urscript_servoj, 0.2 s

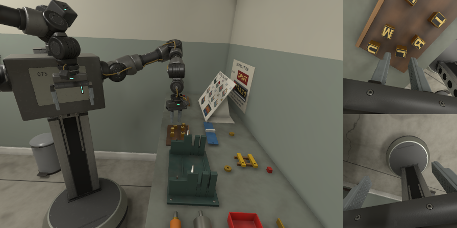R joints 131 -2 -87 117 -69 36 -142, 315 31 253, 0 0 -100, 0 -100 0, 110. L joints 1 108 -15 130 -67 5 118, 295 526 62, 0 0 -100, -18 -98 0, 33. Torso joints 688. Base. Camera 1066 -3 517, -77 50 -41, 53 85 4
servoj([2.2915, -0.0402, -1.5201, 2.0471, -1.2001, 0.6330, -2.4832]) # right
rq_move(0) # right
servoj([0.0108, 1.8907, -0.2664, 2.2671, -1.1753, 0.0865, 2.0631]) # left
rq_move(178) # left
set_torso([0.688])
set_base([0.000, 0.000, 0.0000])

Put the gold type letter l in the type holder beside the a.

servoj([2.2913, -0.0410, -1.5211, 2.0451, -1.2003, 0.6333, -2.4848]) # right
servoj([-0.0209, 1.8684, -0.2513, 2.2625, -1.1760, 0.0611, 2.0808]) # left
set_base([0.000, 0.000, 0.0002])
